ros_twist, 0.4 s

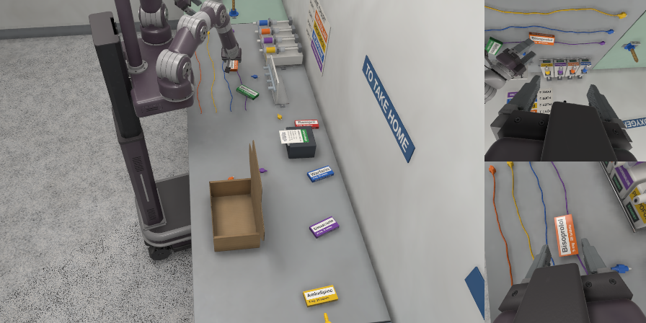R 423 272 919, 23 60 -76, 94 -35 0, 62. L 300 408 1135, 68 1 -73, 23 94 23, 94. Base. Camera -116 -1465 2186, 21 63 -75, 95 -32 0

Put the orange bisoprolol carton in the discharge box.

right_twist: {linear: {x: 0.030, y: 0.078, z: -0.075}, angular: {x: 0.00, y: 0.00, z: 0.00}}
right_gripper: {position: 0.062}
left_twist: {linear: {x: 0.000, y: 0.000, z: 0.000}, angular: {x: 0.00, y: 0.00, z: 0.00}}
left_gripper: {position: 0.094}
cmd_vel: {linear: {x: 0.000, y: 0.000}, angular: {z: 0.000}}
